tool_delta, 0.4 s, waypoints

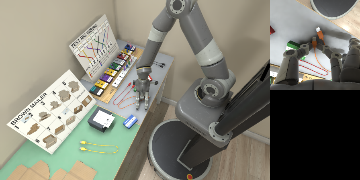R 53 952 635, 0 100 0, -5 0 -100, 10, tips 0 -19 176, 30 113 166, 0 14 178, -30 113 166. Base. Camera 1777, 0 82 58, 100 0 0

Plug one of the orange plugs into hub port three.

R500506456499499498490t500506498i500494505m500492497r500488507 B500500500
